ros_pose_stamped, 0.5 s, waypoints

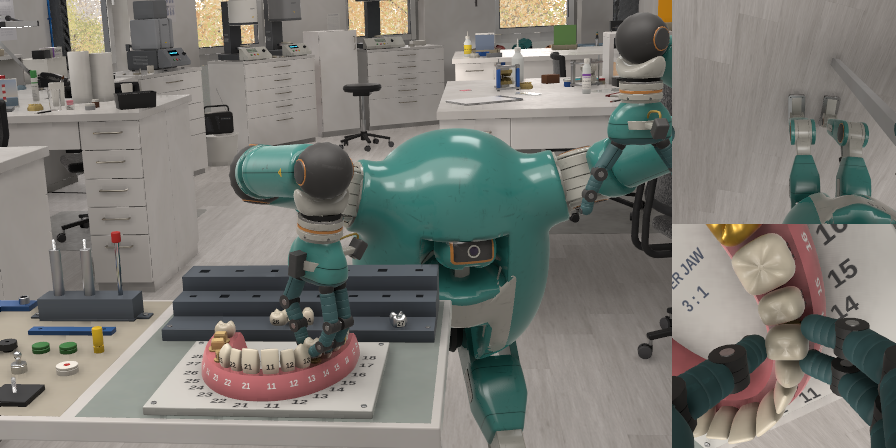R 641 -283 75, -11 -11 -99, 71 68 -16, 18, tips 0 -18 145, 12 18 147, -12 17 146. L 499 199 208, 0 0 -100, 0 -100 0, 126, tips 0 75 145, 12 -74 147, -12 -74 147. Base. Camera 1867 -270 510, -97 2 -22, 3 100 -4
right_pose: {position: {x: 0.6405, y: -0.2827, z: 0.0748}, orientation: {x: -0.391, y: -0.917, z: 0.075, w: 0.030}}
right_gripper: {position: 0.0177}
right_thumb: {thumb_x: 0.0000, thumb_y: -0.0176, thumb_z: 0.1454}
right_index: {index_x: 0.0115, index_y: 0.0178, index_z: 0.1467}
right_middle: {middle_x: -0.0115, middle_y: 0.0166, middle_z: 0.1463}
left_pose: {position: {x: 0.4992, y: 0.1992, z: 0.2083}, orientation: {x: 1.000, y: 0.000, z: 0.000, w: 0.001}}
left_gripper: {position: 0.1261}
left_thumb: {thumb_x: 0.0000, thumb_y: 0.0751, thumb_z: 0.1454}
left_index: {index_x: 0.0115, index_y: -0.0740, index_z: 0.1466}
left_middle: {middle_x: -0.0115, middle_y: -0.0740, middle_z: 0.1466}
base: {forward: 0.0000, left: 0.0000, turn_left: 0.000}

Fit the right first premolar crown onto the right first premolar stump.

right_pose: {position: {x: 0.6406, y: -0.2826, z: 0.0703}, orientation: {x: -0.391, y: -0.917, z: 0.074, w: 0.030}}
right_gripper: {position: 0.0032}
right_thumb: {thumb_x: 0.0000, thumb_y: -0.0133, thumb_z: 0.1439}
right_index: {index_x: 0.0115, index_y: 0.0131, index_z: 0.1452}
right_middle: {middle_x: -0.0115, middle_y: 0.0140, middle_z: 0.1453}
left_pose: {position: {x: 0.4992, y: 0.1993, z: 0.2083}, orientation: {x: 1.000, y: 0.000, z: 0.000, w: 0.001}}
base: {forward: 0.0000, left: 0.0001, turn_left: 0.000}
